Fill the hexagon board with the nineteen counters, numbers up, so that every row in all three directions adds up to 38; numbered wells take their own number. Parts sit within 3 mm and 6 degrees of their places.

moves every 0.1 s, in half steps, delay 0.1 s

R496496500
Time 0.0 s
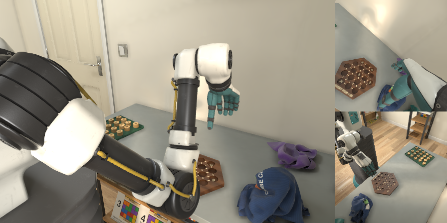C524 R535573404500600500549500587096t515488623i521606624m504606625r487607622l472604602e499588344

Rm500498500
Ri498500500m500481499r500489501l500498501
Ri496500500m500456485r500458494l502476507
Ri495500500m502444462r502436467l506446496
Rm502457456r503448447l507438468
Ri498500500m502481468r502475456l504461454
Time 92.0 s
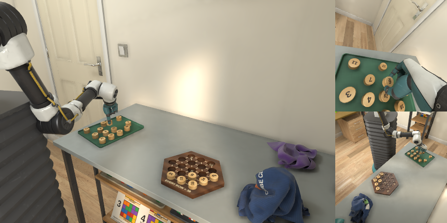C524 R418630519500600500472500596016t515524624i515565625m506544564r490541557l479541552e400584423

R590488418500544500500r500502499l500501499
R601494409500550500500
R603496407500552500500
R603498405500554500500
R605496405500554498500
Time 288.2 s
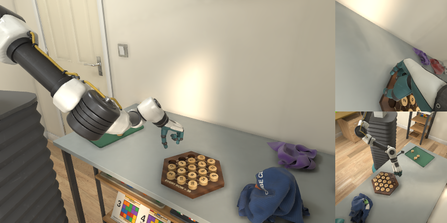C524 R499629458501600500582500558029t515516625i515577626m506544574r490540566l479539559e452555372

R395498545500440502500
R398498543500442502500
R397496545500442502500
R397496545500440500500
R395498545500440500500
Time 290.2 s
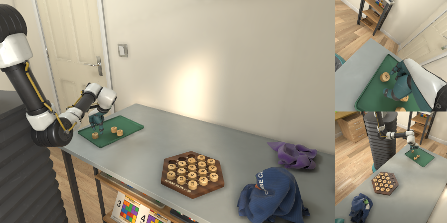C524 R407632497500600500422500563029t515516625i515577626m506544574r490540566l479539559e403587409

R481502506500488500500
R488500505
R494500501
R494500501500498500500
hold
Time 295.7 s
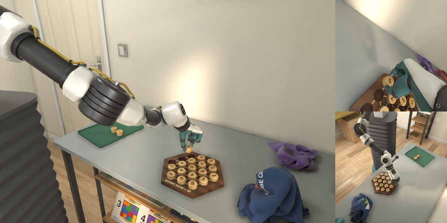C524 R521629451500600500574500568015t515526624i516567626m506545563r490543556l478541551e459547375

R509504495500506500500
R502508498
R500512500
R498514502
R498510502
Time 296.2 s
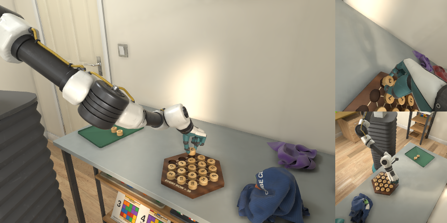C524 R523632450500600500576500565015t516526624i516567626m506545563r490543556l478541551e457550377

R496506500
hold
hold
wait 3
R498494502
hold
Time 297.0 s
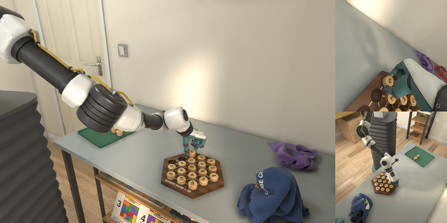C524 R523634450500600500576500565015t516526624i516567626m506545563r490543556l478541551e456552377

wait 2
R496498502
R496500502
R498504500
R498506500
R498508500
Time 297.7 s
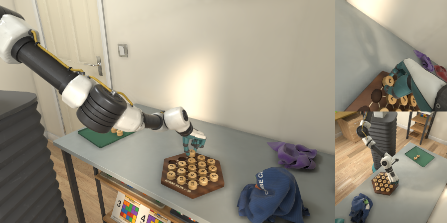C524 R523635450500600500576500565015t516526624i516567626m506545563r490543556l478541551e456554378

R496508500
R496506500
hold
R498498502
hold
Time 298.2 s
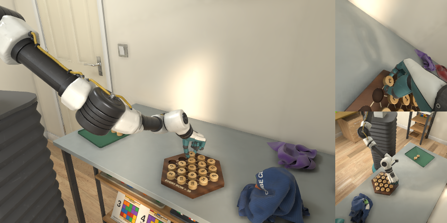C524 R523637450500600500576500565016t516526625i516567626m506545563r490543556l478541551e455555379

hold
Rt501510498i501491498
R498496500500498500500t500503499i500497499
R498494500t500499500i500501500
R498490500t500497500i500503500
R496484500t500495500i500505500
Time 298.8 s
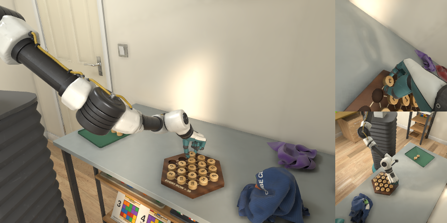C524 R523637450500600500575500566018t516524625i516569626m506545563r490543556l478541551e455555379

R498478500t500491500i500509500m500499505r500498504l500500503
R498472500t500493500i500507500m500498507l500499503
R496470502t500496500m500499508r500498507l501498506
R491470505500498500500m500500506r500500504l500499503
R483474509500496500500t499501500m500500505r500500503l500500503
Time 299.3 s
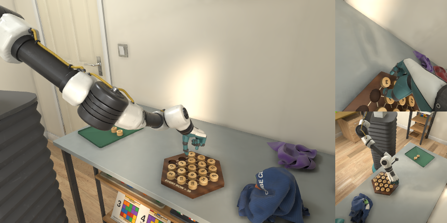C524 R523632450500600500575500566029t516516625i516577626m506543570r490541561l479540556e457551377

R468480519500492500500m500500503r500500502l500500502
R449488529500490500500r500500502
R426492545500484500500r500500502
R409496556500480500500r500500502l500500501
R396496565500478500500
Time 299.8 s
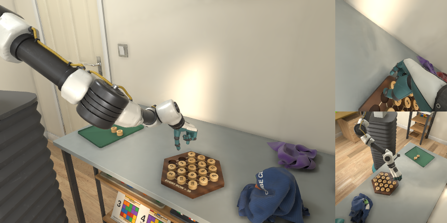C524 R512629457500600500569500572028t515517625i516577626m506543574r490541565l478540558e458548374

R387496570500476500500r500499501
R385496572500476500500i499499500
R385496572500474500500l501499501
R385498572500474500500
R385498572500474500500
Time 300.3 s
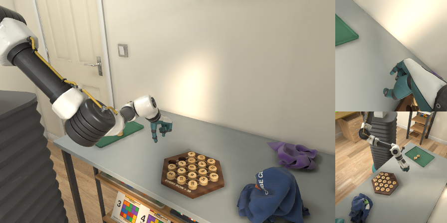C524 R485629473500600500553500585028t515517625i515577626m506543574r490540566l479539559e448562377

R385498572500476500500
R385500572500476502500
R383502574500474502500
R389506570500476500500
R395508567500476500500
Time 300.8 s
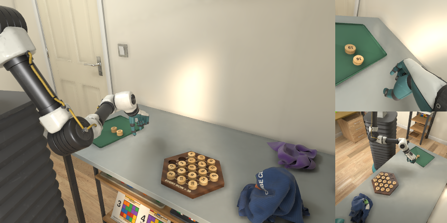C524 R455629492500600500533500595028t515517625i515577626m506543574r490540566l479539560e422582393

R404512558500480500500
R421512549500482500500
R436510538500486500500
R455508528500490500500
R466506519500494500500
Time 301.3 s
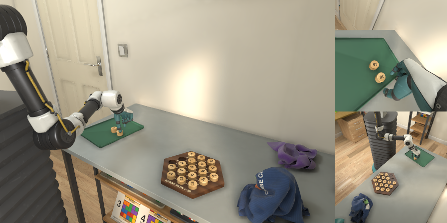C524 R438632503500600500520500598028t515517625i515577626m506543574r490540566l479539560e408586404

R477502512500496500500
R485500509
R492500503
R494498501
R496498500
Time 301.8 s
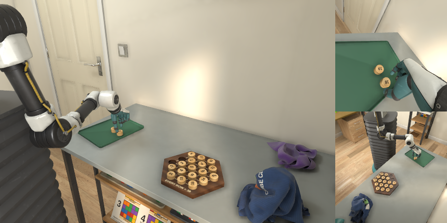C524 R434633505500600500517500599028t515517625i515577626m506543574r490540566l479539560e403587407

hold
hold
R498498500500498500500
Rt500505500i500494500
R500508500
R500518500t500505500i500493500
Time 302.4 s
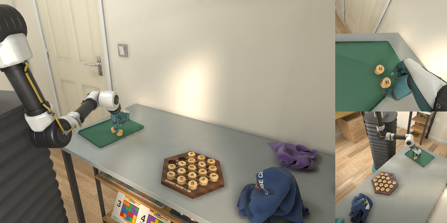C524 R434634505500600500516500599025t515519625i515574626m506543574r490540566l479539560e403587407

R500522500t500505500i500493500
R498518500t500504500i500493500
R498510500t500505500i500493500
R498504500t501503499i501496499
R498500500500502500500t501508498i501492497m500500499r500500498l500501498
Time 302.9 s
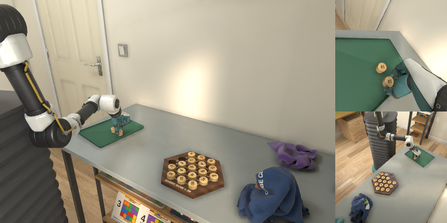C524 R434638505500600500516500599017t515523625i515567626m506543574r490540566l479539560e403587407

R498500500500504500500t501513497i502487496m500500497r500500497l501500497
Rt501514497i502487496
Rm500500497r500500497l501500497
Rm500500497r500500497
Rm500500497l500500498
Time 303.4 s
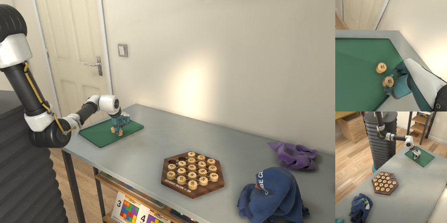C524 R434638505500600500518500598016t515524624i515566625m506544570r490540562l479539556e402587408

Rm500500497r500500497l500500498
hold
Rm500500497r500501497l500501498
R498500500
hold
Rm500501498r499501498l500501498
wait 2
R500490498m500501499r500502499l500501499
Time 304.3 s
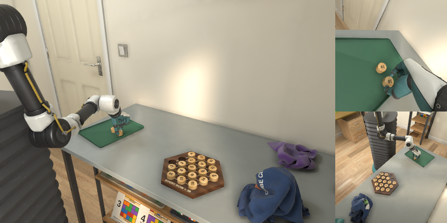C524 R434638505500600500518500598016t515524624i515566625m507544564r490541557l478541551e402587408

R500478498
R504462496500502500500
R509454491500506500500
R522456474500514500500
R540464459500522500500
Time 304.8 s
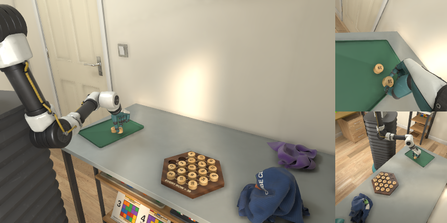C524 R435632504500600500521500598016t515524624i515566625m507545563r490543556l478542550e404587405

R562474439500530500500
R577484425500538500500
R588492414500546500500
R595496408500550500500
R597496406500550498500
